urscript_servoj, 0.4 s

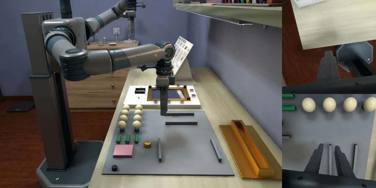R joints 80 65 -78 94 86 -93 38, 596 -479 77, 1 0 -100, 15 99 1, 32. L joints 120 67 -86 128 -61 106 -114, 402 338 302, 0 0 -100, 0 -100 0, 0. Torso joints 634. Base. Camera 557 -1406 512, -6 93 -36, 100 5 -3
servoj([1.4000, 1.1287, -1.3611, 1.6403, 1.5000, -1.6197, 0.6562]) # right
rq_move(191) # right
servoj([2.0945, 1.1619, -1.5088, 2.2347, -1.0609, 1.8490, -1.9847]) # left
rq_move(255) # left
set_torso([0.634])
set_base([0.000, 0.000, 0.0000])

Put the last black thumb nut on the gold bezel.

servoj([1.3801, 1.3344, -1.3657, 1.6350, 1.5303, -1.5862, 0.0031]) # right
servoj([2.0938, 1.1611, -1.5094, 2.2348, -1.0623, 1.8489, -1.9845]) # left
set_base([0.000, 0.000, 0.0002])
